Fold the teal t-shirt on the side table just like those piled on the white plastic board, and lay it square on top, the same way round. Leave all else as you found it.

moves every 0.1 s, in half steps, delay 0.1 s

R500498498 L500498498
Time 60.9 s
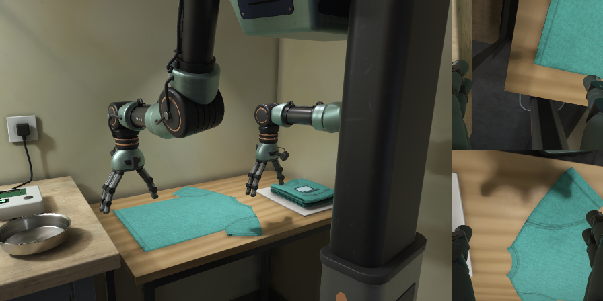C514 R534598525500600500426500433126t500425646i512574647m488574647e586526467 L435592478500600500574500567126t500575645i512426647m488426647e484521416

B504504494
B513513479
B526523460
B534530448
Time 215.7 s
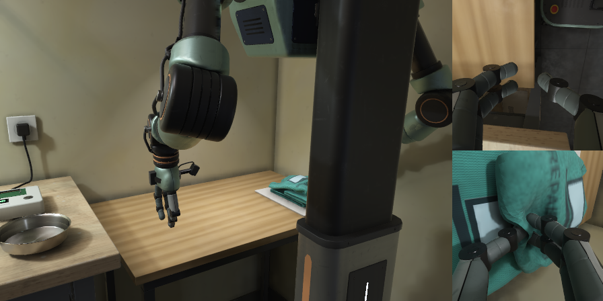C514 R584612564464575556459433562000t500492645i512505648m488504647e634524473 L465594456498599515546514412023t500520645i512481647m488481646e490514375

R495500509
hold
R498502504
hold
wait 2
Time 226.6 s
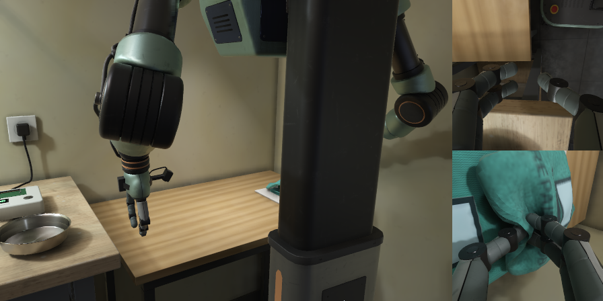C514 R580608572464575555459434563000t500492645i512505648m488504647e622524475 L450594445499599515544514411023t500520645i512481647m488481646e473514363

hold
hold
R495486506496500498500
R491472511494500495500
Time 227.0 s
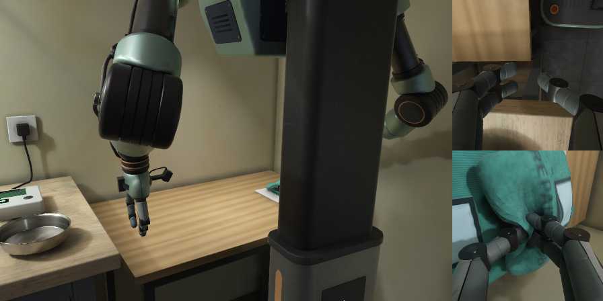C514 R580608572464576554459435564000t500492645i512505648m488504647e622524475 L450594445499599515544514411023t500520645i512481647m488481646e473514363

R488460519493500495500
R486458519491500495500
R483452522491500495500
R483450522489500493500
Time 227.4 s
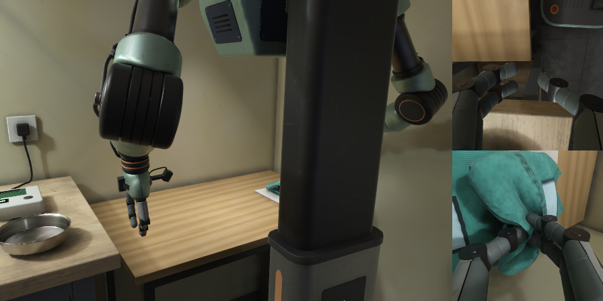C514 R577599576467580550456441568000t500492645i512505648m488504647e624522479 L450594445499599515544514411023t500520645i512481647m488481646e473514363

R483448524489500493500
R483448526487500492500
R483446528487500490500
R482442530487500490500
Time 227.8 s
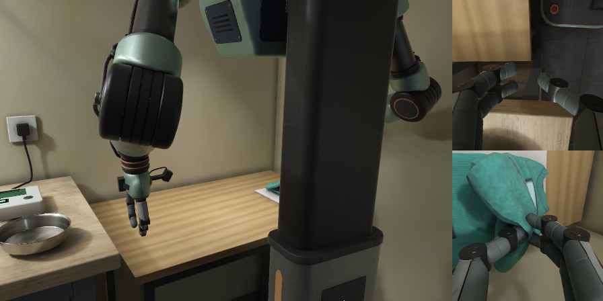C514 R574590581472586543454448572000t500492645i512505648m488504647e624522484 L450594445499599515544514411023t500520645i512481647m488481646e473514363

R480442532485500490500
R478442534483500490500
R478442536483500490500
R476440537483500490500
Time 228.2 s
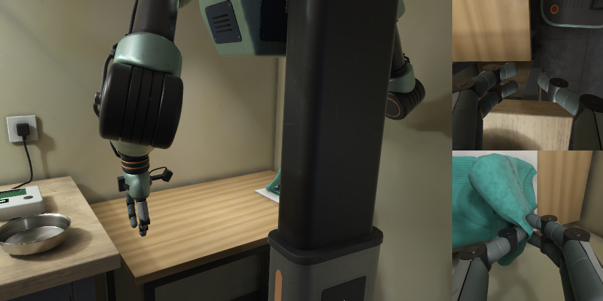C514 R569577588479592532450461577000t500492645i512505648m488504647e616522498 L450594445499599515544514411023t500520645i512481647m488481646e473514363

R472438537483500488500
R466438536483502490500
R458436537485502490500
R450442531487502490500
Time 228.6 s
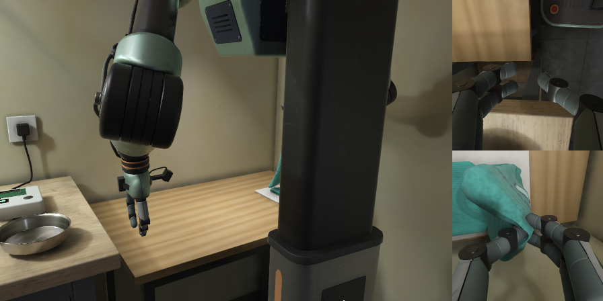C514 R564566595485596523448473581000t500492645i512505648m488504647e605522508 L450594445499599515544514411023t500520645i512481647m488481646e473514363

R439446519489502491500
R429456506491502493500
R421470489494502495500
R414482474
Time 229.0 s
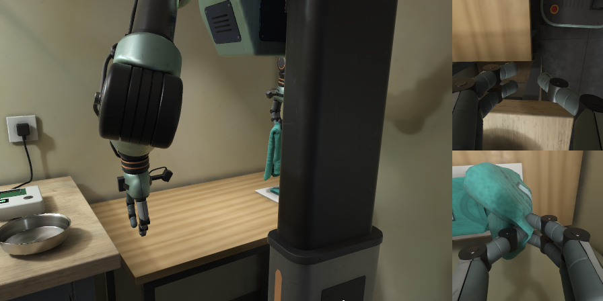C514 R549557598491598515448482584000t500492645i512505648m488504647e584520518 L450594445499599515544514411023t500520645i512481647m488481646e473514363

R410492464
R412500460
R414506462
R421508465502500502500
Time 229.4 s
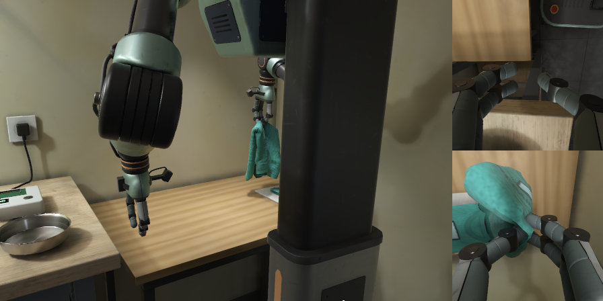C514 R532556592491598515448483584000t500492645i512505648m488504647e572522515 L450594445499599515544514411023t500520645i512481647m488481646e473514363

R431510472504500504500
R436510475506500505500
R444510480506500503500
R450508482506500503500
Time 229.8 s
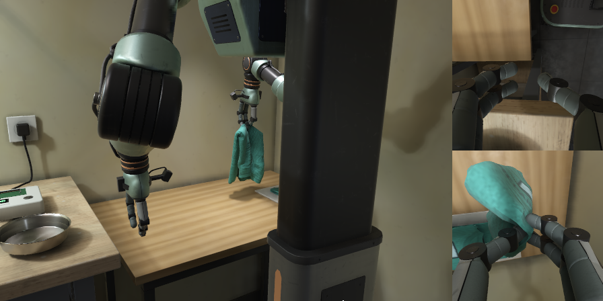C514 R518559586489598518449479583000t500492645i512505648m488504647e560523508 L450594445499599515544514411023t500520645i512481647m488481646e473514363

R455508487
R463506490504500502500
R479502494
hold
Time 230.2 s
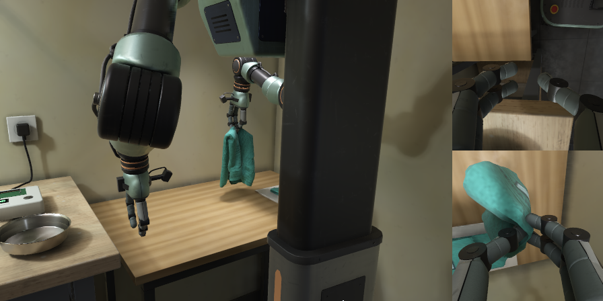C514 R509560584488597521449476583000t500492645i512505648m488504647e552523503 L450594445499599515544514411023t500520645i512481647m488481646e473514363

R502498498500500502500
hold
hold
hold
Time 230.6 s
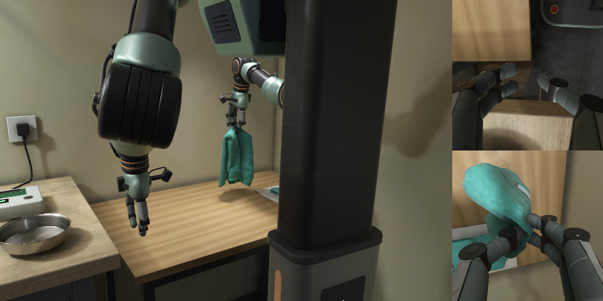C514 R509560584487597520449476583000t500492645i512505648m488504647e552523503 L450594445499599515544514411023t500520645i512481647m488481646e473514363

hold
hold
R504496498
hold
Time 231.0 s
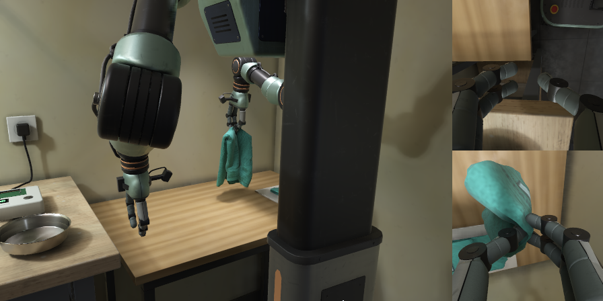C514 R509560584487597521449476583000t500492645i512505648m488504647e553523503 L450594445499599515544514411023t500520645i512481647m488481646e473514363

hold
hold
hold
hold
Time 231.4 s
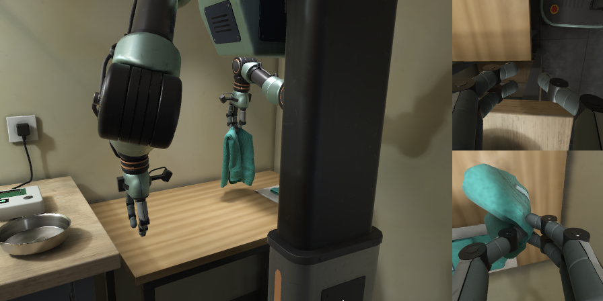C514 R509560584487597521449476583000t500492645i512505648m488504647e553523504 L450594445499599515544514411023t500520645i512481647m488481646e473514363

hold
hold
hold
hold
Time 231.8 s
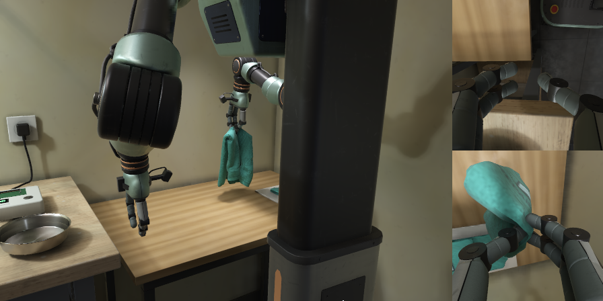C514 R509560584487597520449476583000t500492645i512505648m488504647e553523504 L450594445499599515544514411023t500520645i512481647m488481646e473514363

hold
hold
hold
hold
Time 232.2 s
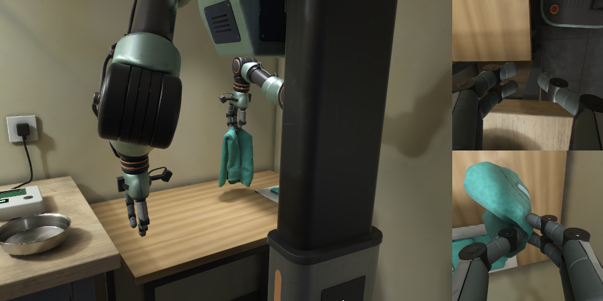C514 R509560584487597520449476583000t500492645i512505648m488504647e553523504 L450594445499599515544514411023t500520645i512481647m488481646e473514363

hold
hold
hold
hold
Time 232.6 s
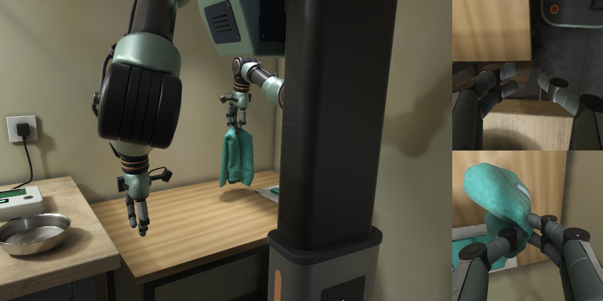C514 R509560584487597520449476583000t500492645i512505648m488504647e553523504 L450594445499599515544514411023t500520645i512481647m488481646e473514363

hold
hold
hold
hold
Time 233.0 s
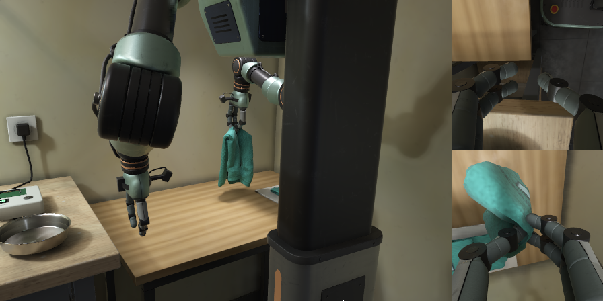C514 R509560584487597520449476583000t500492645i512505648m488504647e553523504 L450594445499599515544514411023t500520645i512481647m488481646e473514363

hold
hold
hold
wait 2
R496498504502500500500
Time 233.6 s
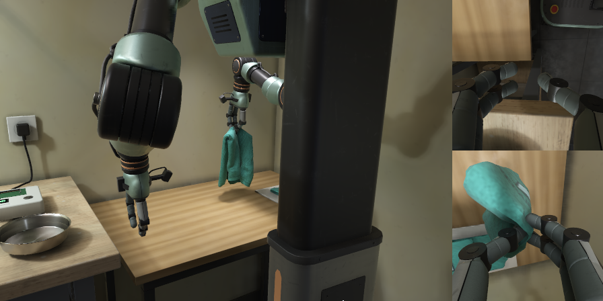C514 R509560584487597520449476583000t500492645i512505648m488504647e553523504 L450594445499599515544514411023t500520645i512481647m488481646e473514363

R491498511504500502500
R486498519506500503500
R486500521506500503500
R483500522506500505500
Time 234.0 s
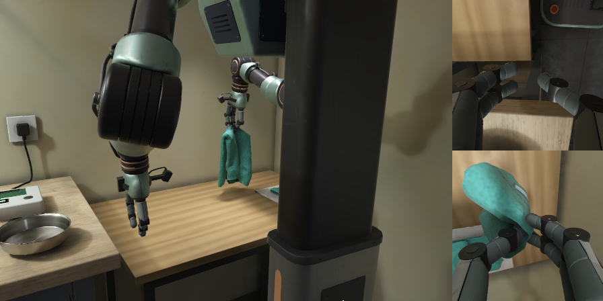C514 R506560587486596524449473582000t500492645i512505648m488504647e551522505 L450594445499599515544514411023t500520645i512481647m488481646e473514363

R483500524506500505500
R481500528507500505500
R479504530507500505500
R474504535507500505500
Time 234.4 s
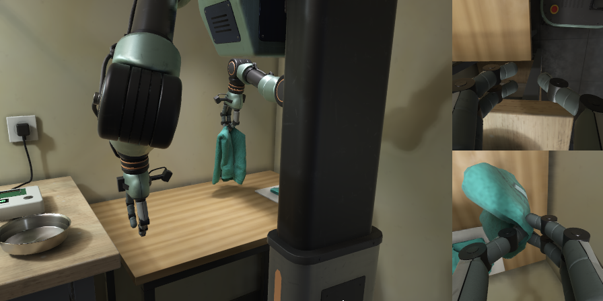C514 R501561593483595528450467580000t500492645i512505648m488504647e550519508 L450594445499599515544514411023t500520645i512481647m488481646e473514363

R471508539507500505500
R471510543509500505500
R473514541511500505500
R478516532511500507500
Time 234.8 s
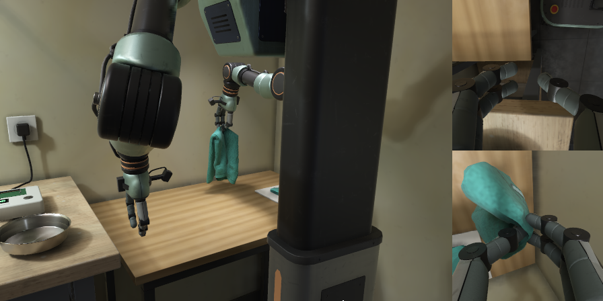C514 R495564602480592533452461578000t500492645i512505648m488504647e547514514 L450594445499599515544514411023t500520645i512481647m488481646e473514363

R486522517509500507500
R503526492507500505500
R520530468
R532530449504500502500
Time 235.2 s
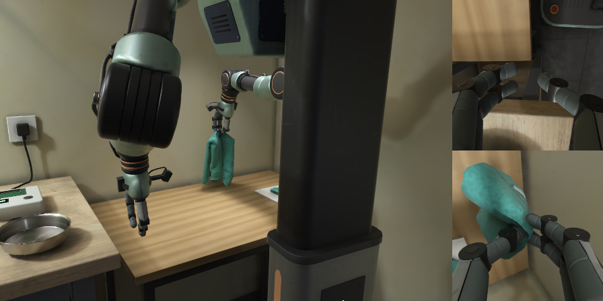C514 R495569602477590538453456576000t500492645i512505648m488504647e549517511 L450594445499599515544514411023t500520645i512481647m488481646e473514363

R537532438
R539532436504500502500
R537528442
R534528448504500502500
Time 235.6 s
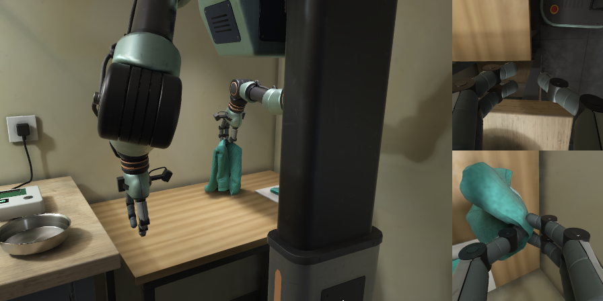C514 R502576590475588540454453575000t500492645i512505648m488504647e555527497 L450594445499599515544514411023t500520645i512481647m488481646e473514363

R530528451504500502500
R530530451504500502500
R530530451506500503500
R532536449506500503500
